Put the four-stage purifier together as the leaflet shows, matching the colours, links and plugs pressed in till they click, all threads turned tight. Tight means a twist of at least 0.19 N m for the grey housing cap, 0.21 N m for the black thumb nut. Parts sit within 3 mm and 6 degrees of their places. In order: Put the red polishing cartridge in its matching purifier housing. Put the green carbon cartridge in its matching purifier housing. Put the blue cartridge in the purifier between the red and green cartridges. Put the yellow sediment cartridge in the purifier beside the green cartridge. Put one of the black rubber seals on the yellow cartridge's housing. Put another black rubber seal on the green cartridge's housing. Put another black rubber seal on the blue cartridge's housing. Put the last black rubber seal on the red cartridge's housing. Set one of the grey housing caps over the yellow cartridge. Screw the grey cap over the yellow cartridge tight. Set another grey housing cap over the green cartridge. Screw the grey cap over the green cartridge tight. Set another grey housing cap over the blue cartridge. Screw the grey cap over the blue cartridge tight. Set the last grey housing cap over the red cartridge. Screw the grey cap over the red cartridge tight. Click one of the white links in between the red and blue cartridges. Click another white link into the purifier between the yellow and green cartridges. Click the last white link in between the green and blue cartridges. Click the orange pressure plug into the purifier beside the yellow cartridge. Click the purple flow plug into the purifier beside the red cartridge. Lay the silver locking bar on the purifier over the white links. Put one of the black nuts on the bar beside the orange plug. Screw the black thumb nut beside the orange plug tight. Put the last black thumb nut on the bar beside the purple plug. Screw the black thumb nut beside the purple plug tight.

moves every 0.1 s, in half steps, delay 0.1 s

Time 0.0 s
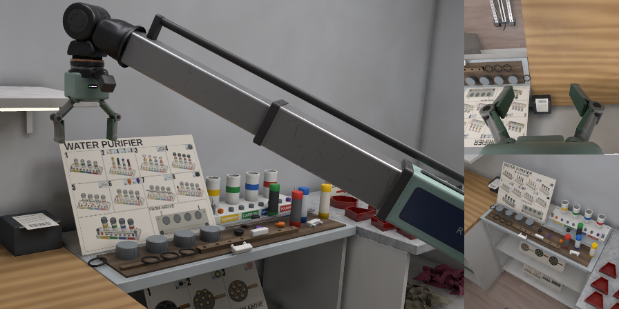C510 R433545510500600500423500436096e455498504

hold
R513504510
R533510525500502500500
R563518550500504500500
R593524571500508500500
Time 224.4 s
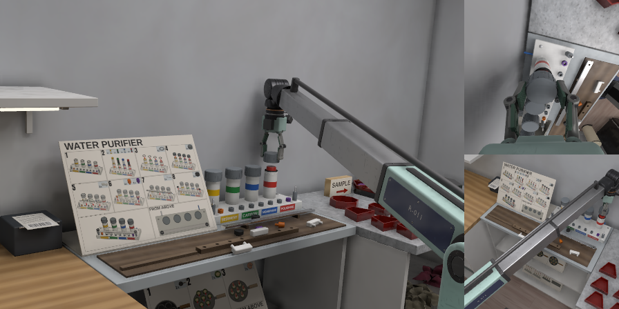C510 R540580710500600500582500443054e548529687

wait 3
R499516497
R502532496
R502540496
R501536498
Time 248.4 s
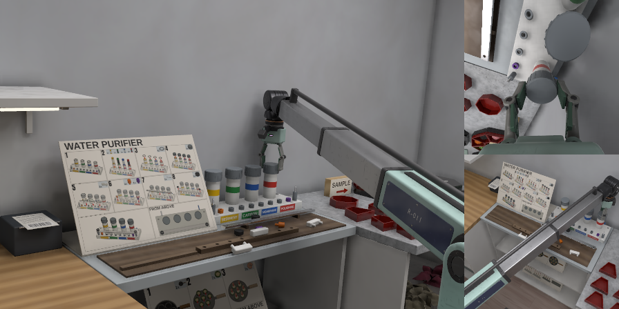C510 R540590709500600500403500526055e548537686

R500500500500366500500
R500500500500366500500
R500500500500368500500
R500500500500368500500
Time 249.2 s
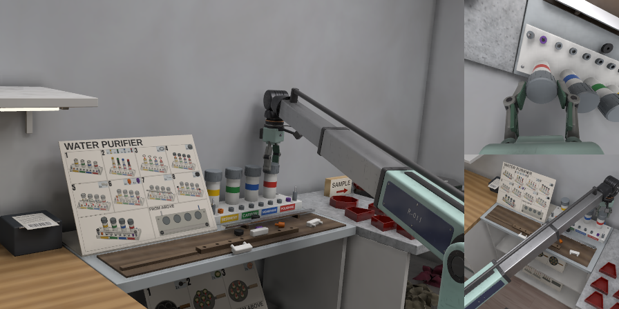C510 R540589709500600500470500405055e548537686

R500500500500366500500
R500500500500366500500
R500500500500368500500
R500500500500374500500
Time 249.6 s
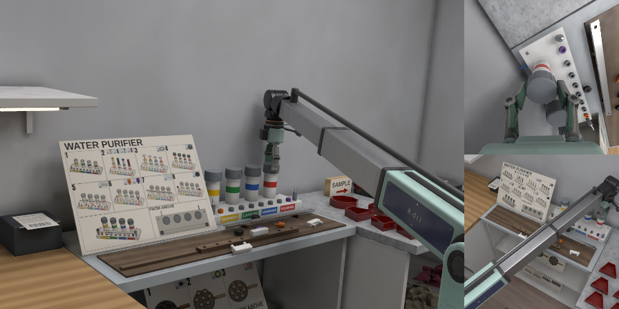C510 R540589709500600500536500407055e548537686

R500500500500410500500
R500500500500450500500
hold
hold
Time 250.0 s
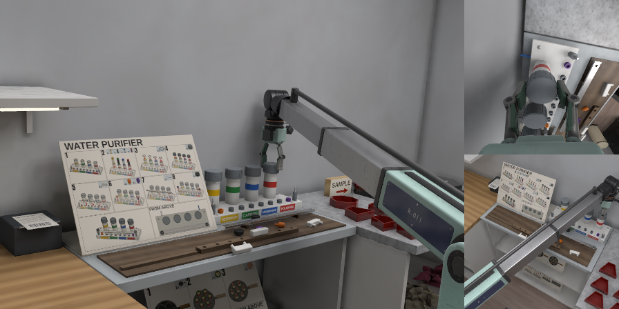C510 R540589709500600500581500441055e548537686

hold
hold
R500500500500500500510
R500500500500500500509
hold
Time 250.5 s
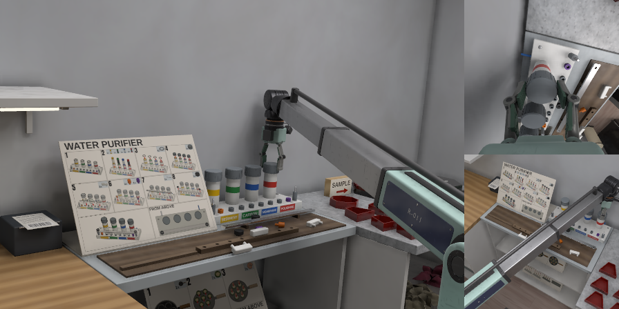C510 R540589709500600500582500442060e548537686

hold
hold
hold
R500500500500542500500
R500500500500584500500
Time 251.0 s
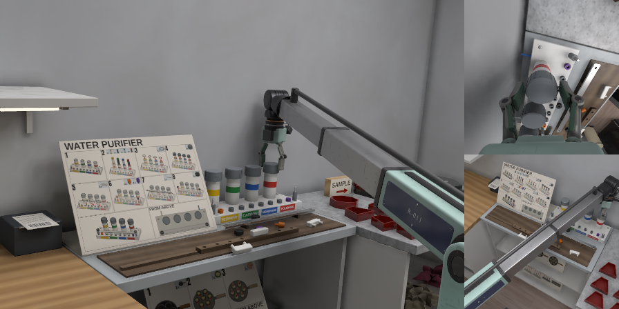C510 R540589709500600500582500442064e548537686

R500500500500618500500
R500500500500628500500
R500500500500632500500
R500500500500632500500
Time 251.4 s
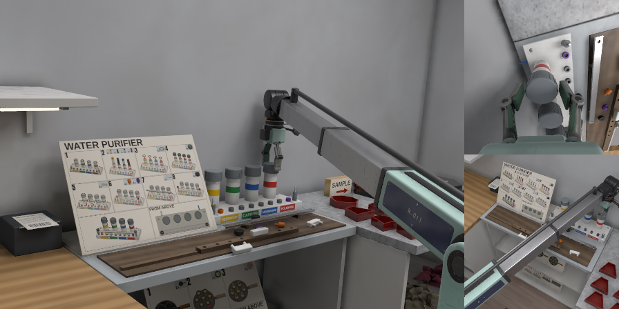C510 R540589709500600500531500405064e548537686

R500500500500634500500
R500500500500634500500
R500500500500634500500
R500500500500634500500
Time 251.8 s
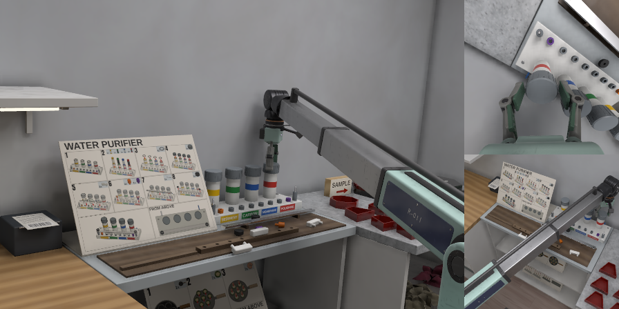C510 R540589709500600500456500410064e548537686

R500500500500632500500
R500500500500632500500
R500500500499632502500
R500500500499634502500
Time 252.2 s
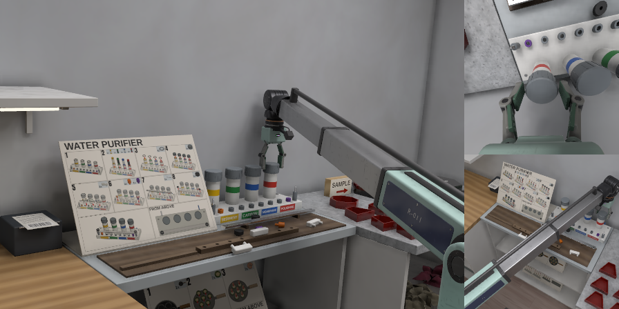C510 R540589709500600500406500465064e548537686

R500500500500634500500
R500500500500634500500
R498500499500634500500
R500500500500626500500
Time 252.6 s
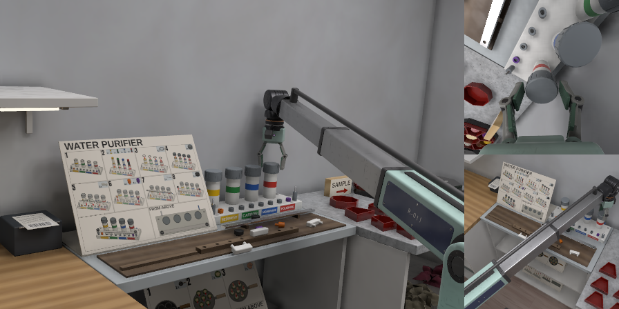C510 R540589709500600500408500540064e548537686

R500500500500590500500
R500500500500550500500
hold
hold
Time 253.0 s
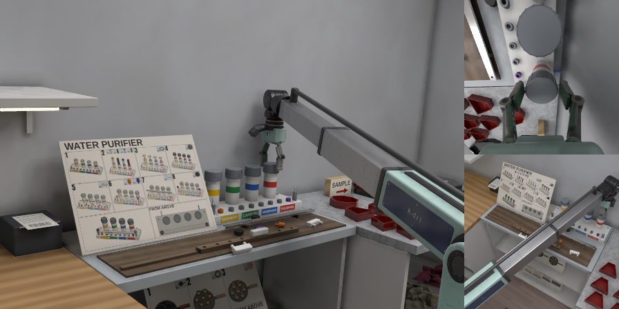C510 R540589709500600500438500578064e548537686

hold
hold
R500500500500500500460
R500500500500500500460
R500500500500500500460
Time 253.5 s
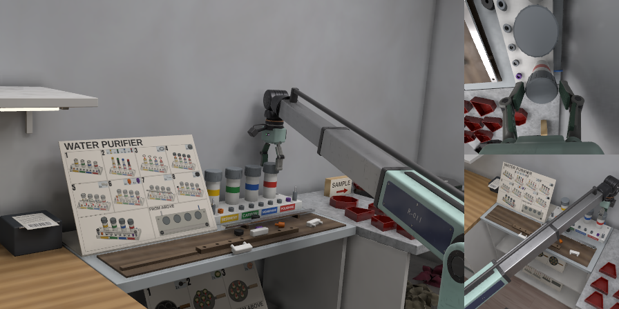C510 R540589709500600500439500579061e548537686

R500500500500500500460
R500500500500500500490
R500500500500500500490
R500500500500500500490
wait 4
R500500500500456500500
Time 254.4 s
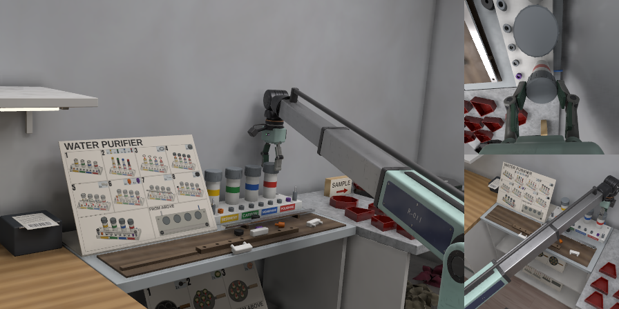C510 R540589709500600500439500579054e548537686

R500500500500414500500
R500500500500382500500
R500500500500372500500
R500500500500368500500
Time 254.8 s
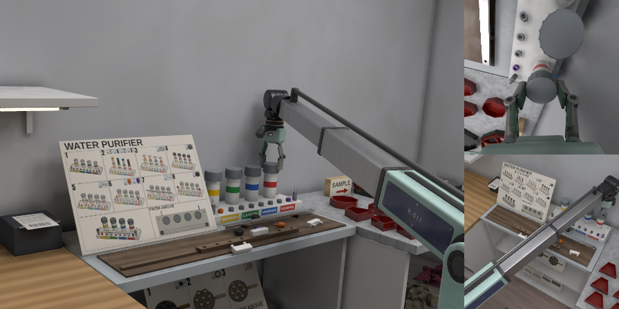C510 R540589709500600500406500535054e548537686

R500500500500366500500
R500500500500366500500
R500500500500366500500
R500500500500366500500
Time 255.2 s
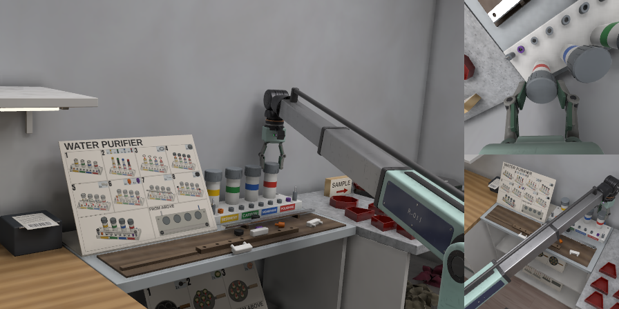C510 R540589709500600500408500461054e548537686

R500500500500366500500
R500500500500366500500
R500500500500366500500
R500500500500368500500
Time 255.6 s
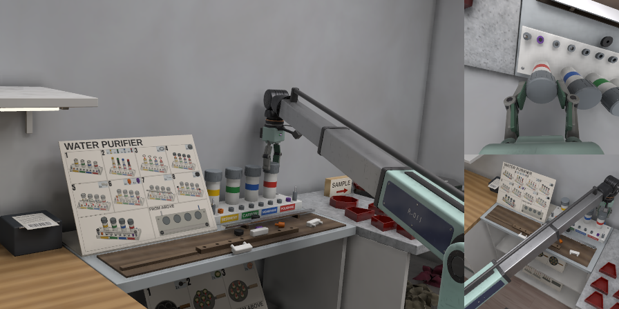C510 R540589709500600500461500408054e548537686

R500500500500368500500
R500500500500366500500
R500500500500366500500
R500500500500366500500
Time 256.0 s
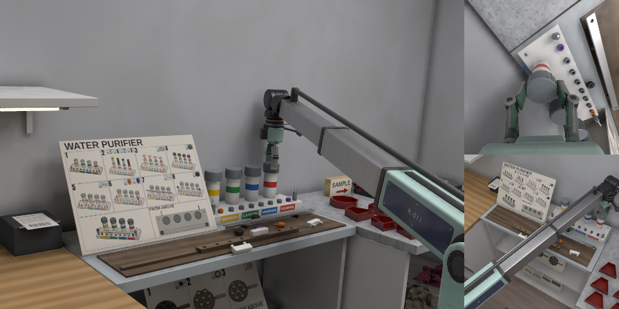C510 R540589709500600500536500407054e548537686

R500500500500374500500
R500500500500408500500
hold
hold
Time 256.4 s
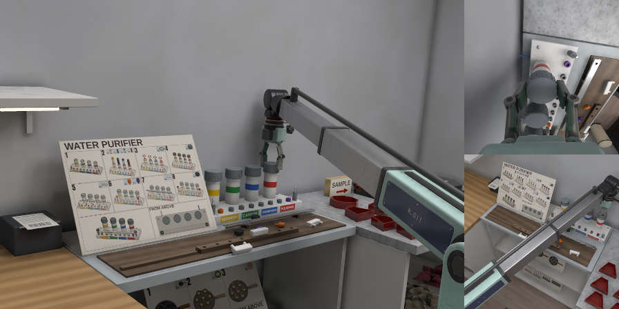C510 R540589709500600500581500441054e548537686

hold
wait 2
R500500500500500500510
hold
hold
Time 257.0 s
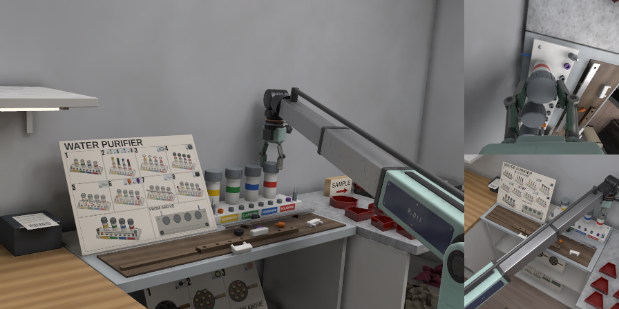C510 R540589709500600500582500442054e548537686

hold
hold
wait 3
R500500500500542500500
R500500500500584500500
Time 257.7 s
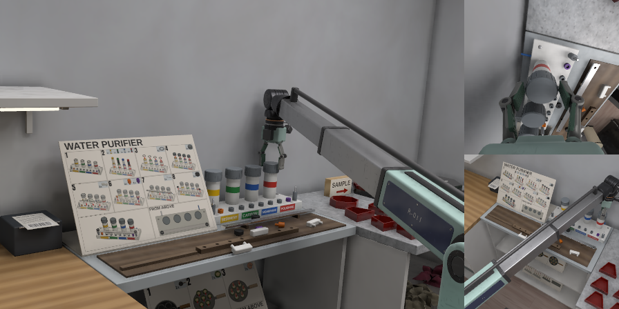C510 R540589709500600500581500442064e548537686

R500500500500618500500
R500500500500628500500
R500500500500632500500
R500500500500634500500
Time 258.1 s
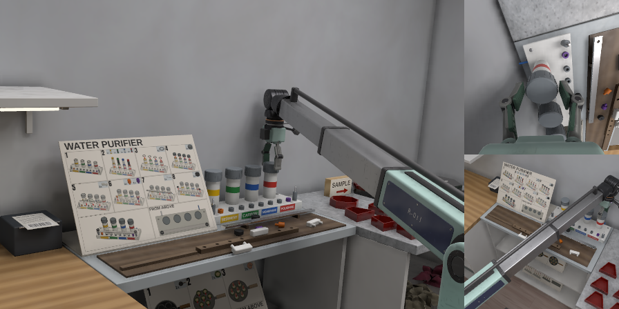C510 R540589709500600500531500405064e548537686

R500500500500634500500
R500500500500634500500
R500500500500632500500
R500500500500632500500
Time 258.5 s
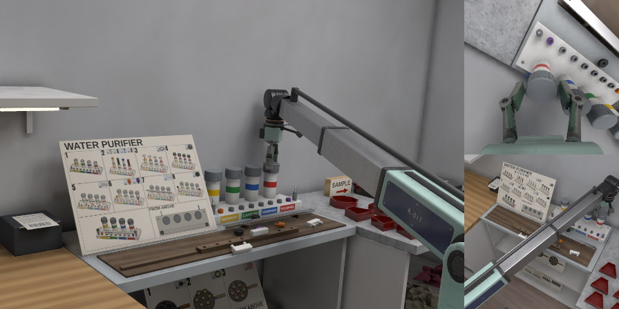C510 R540589709500600500456500410064e548537686

R500500500500634500500
R500500500500634500500
R500502500500634500500
R500502500500632500500
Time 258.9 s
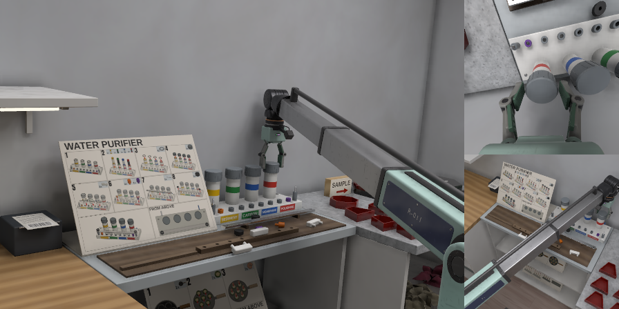C510 R540589709500600500406500466064e548537686

R500500500500632500500
R500500500500634500500
R500500500500634500500
R500500500500626500500
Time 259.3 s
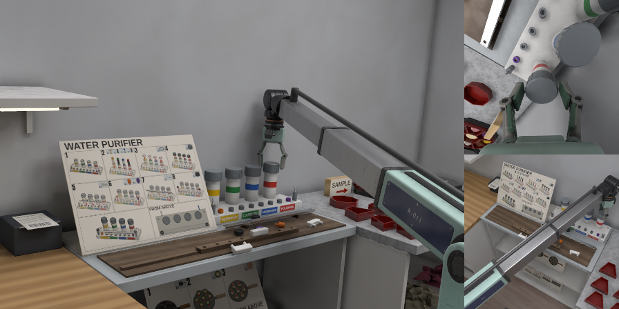C510 R540589709500600500408500540064e548537686

R500500500500590500500
R500500500500550500500
hold
hold
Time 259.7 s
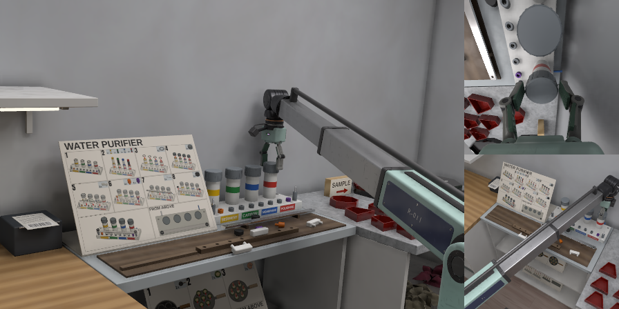C510 R540589709500600500438500578064e548537686

hold
hold
R500500500500500500460
R500500500500500500460
R500500500500500500460
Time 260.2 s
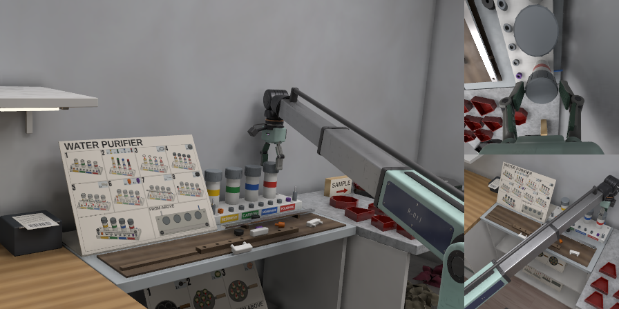C510 R540589709500600500439500579058e548537686

R500500500500500500460
R500500500500500500490
R500500500500500500490
R500500500500500500490
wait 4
R500500500500458500500
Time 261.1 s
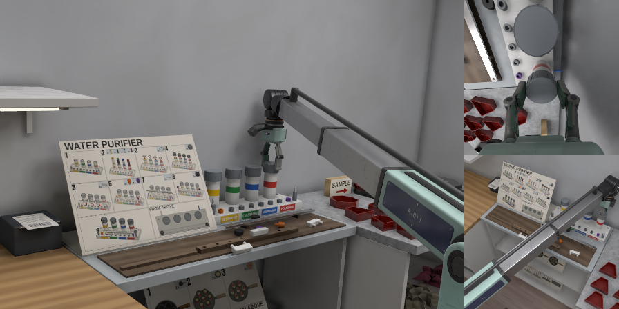C510 R540589709500600500439500579055e548537686

R500500500500414500500
R500500500500380500500
R500500500500370500500
R500500500500368500500
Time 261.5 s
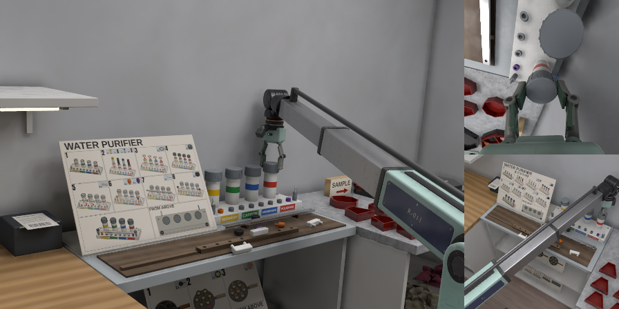C510 R540589709500600500406500535055e548537686

R500500500500368500500
R500500500500368500500
R500500500500366500500
R500500500500366500500
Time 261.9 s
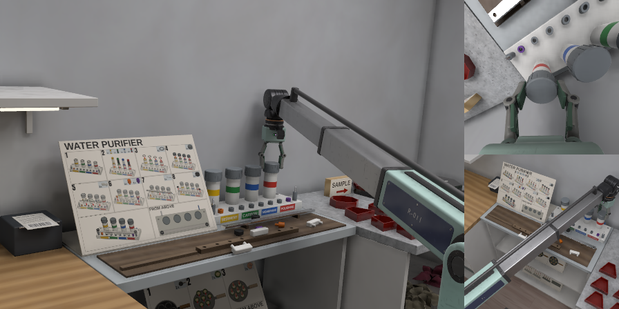C510 R540589709500600500408500461055e548537686

R500500500500366500500
R500500500500366500500
R500500500500366500500
R500500500500366500500
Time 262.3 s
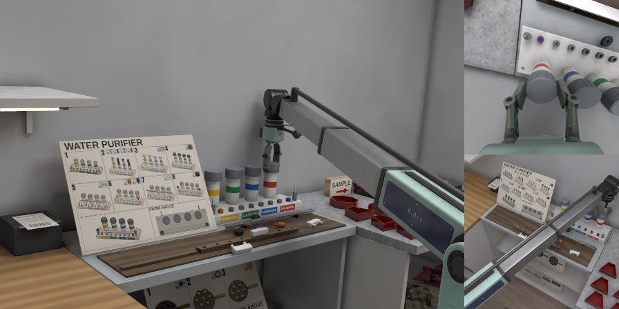C510 R540589709500600500461500408055e548537686

R500500500500368500500
R500500500500368500500
R500500500500366500500
R500500500500366500500
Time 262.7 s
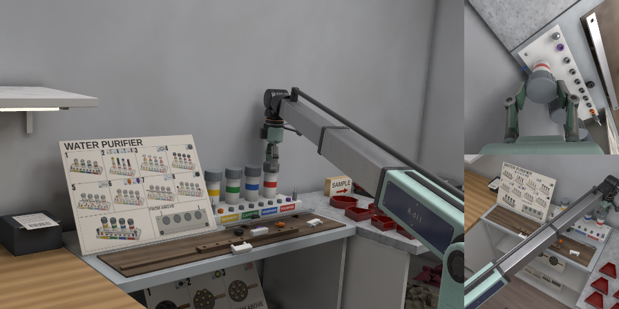C510 R540589709500600500526500403055e548536686

R500500500500374500500
R500500500500410500500
R500500500500450500500
hold
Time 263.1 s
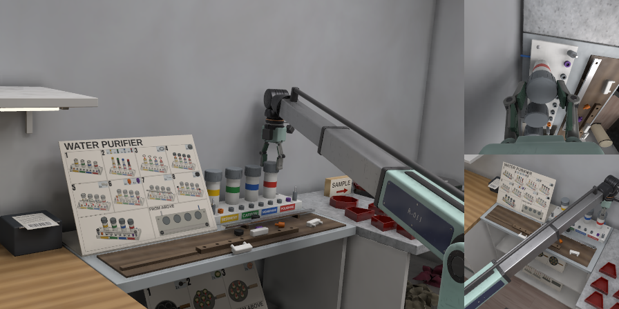C510 R540589709500600500580500441055e548536686

hold
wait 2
R500500500500500500510
R500500500500500500509
hold
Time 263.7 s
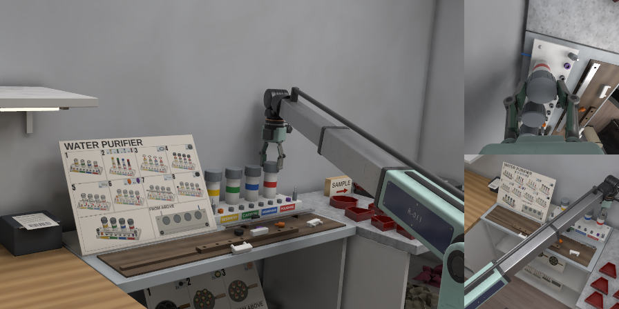C510 R540589709500600500582500442057e548536686

hold
hold
hold
R500500500500534500500
R500500500500568500500
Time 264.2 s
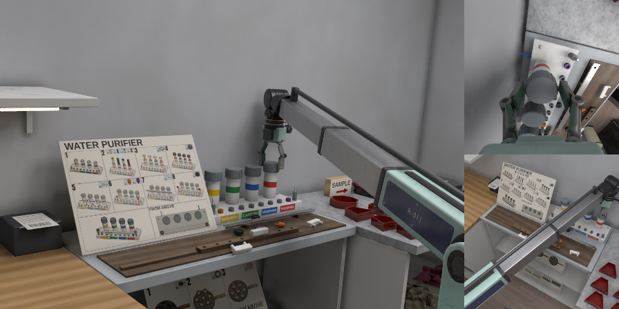C510 R540589709500600500581500442064e548536686

R500500500500596500500
R500500500500604500500
R500500500500606500500
R500500500500602500500
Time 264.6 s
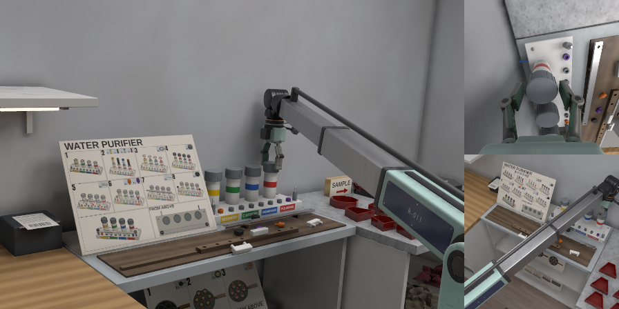C510 R540589709500600500542500409064e548536686

R500500500500574500500
hold
hold
hold
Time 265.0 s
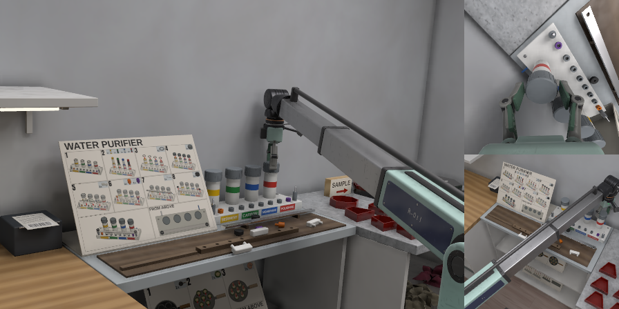C510 R540589709500600500504500400064e548536686

hold
hold
R500500500500500500460
R500500500500500500460
R500500500500500500460
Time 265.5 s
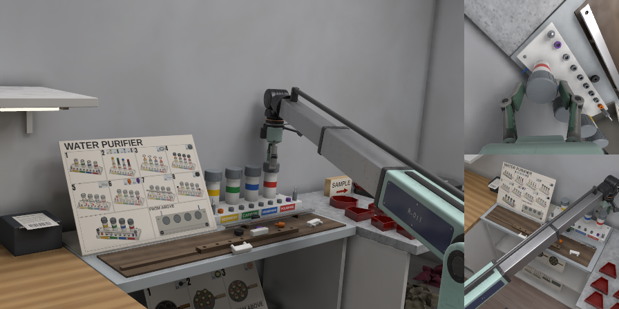C510 R540589709500600500503500400056e548536686

R500500500500500500460
R500500500500500500490
R500500500500500500490
R500500500500500500490
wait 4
R500500500500458500500
R500500500500416500500
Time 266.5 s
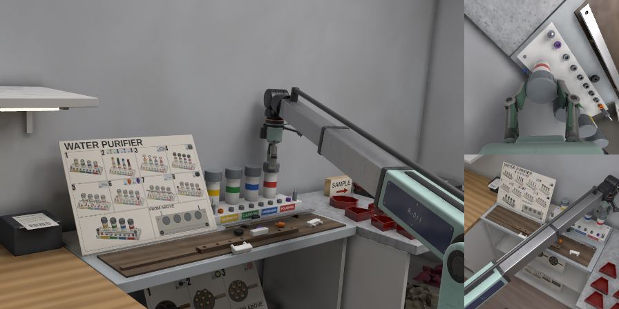C510 R540589709500600500504500400055e548536686

R500500500500384500500
R500500500500380500500
R500500500500412500500
hold
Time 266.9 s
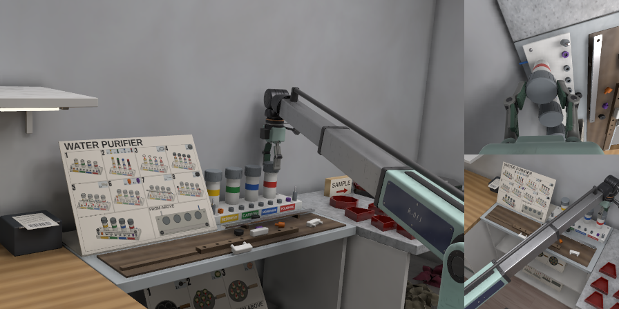C510 R540588709500600500561500420055e548536686

hold
hold
hold
hold
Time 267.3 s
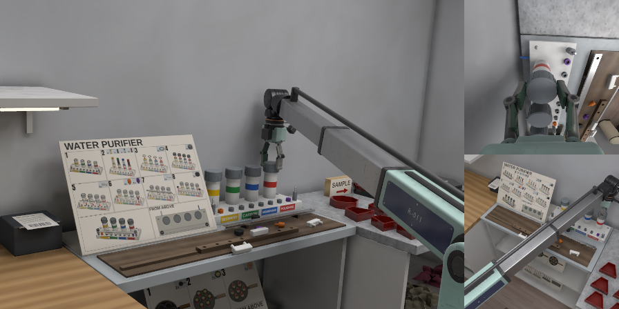C510 R540589709500600500570500429055e548536686

R500492500
R500484500
R500476500
R500472500
R500472500
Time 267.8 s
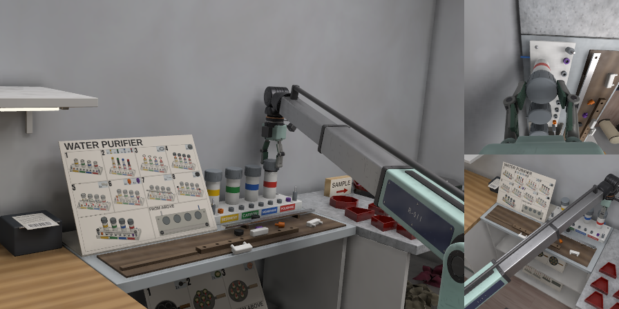C510 R540585709500600500570500429055e548534686

R500472500
R500474500
R500476500
hold
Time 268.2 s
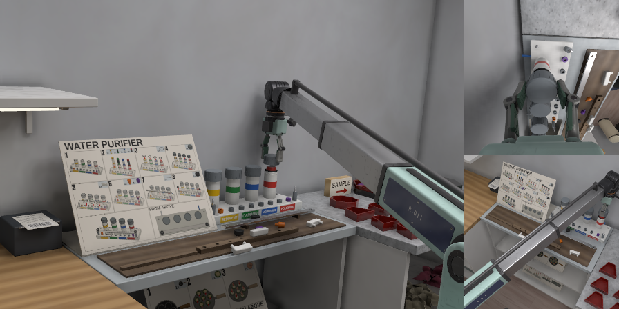C510 R540581709500600500570500429055e548529686

hold
hold
hold
R500484500500498500500
R500474500501496498500
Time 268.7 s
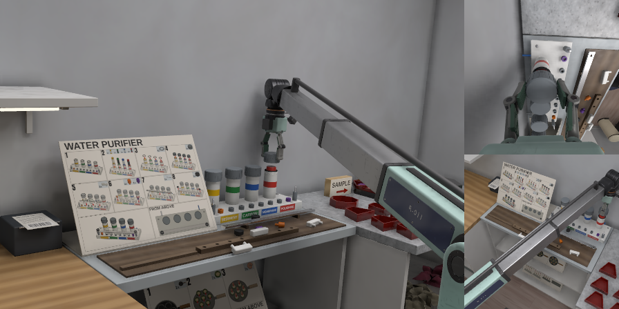C510 R540580709500600500570500429055e548528686

R500480500501486498500
R500498500500478500500
R500516500500474500500
R500520500500476500500
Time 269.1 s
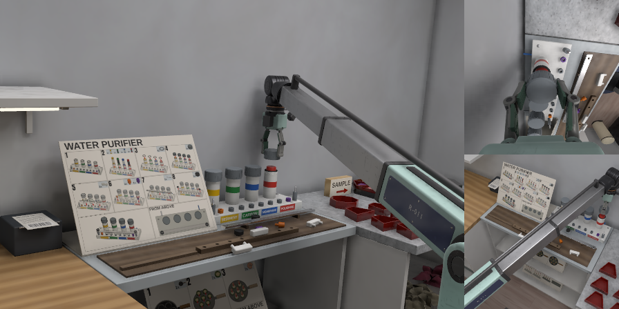C510 R540578709500600500577500436055e548527686

R500514500500482500500
hold
hold
R500502500
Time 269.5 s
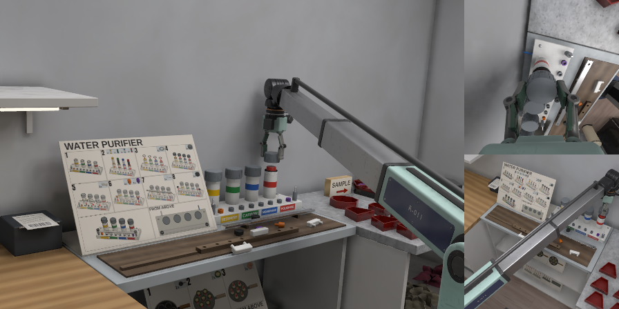C510 R540580709500600500582500443055e548529686

hold
hold
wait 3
R498514499
R498530499
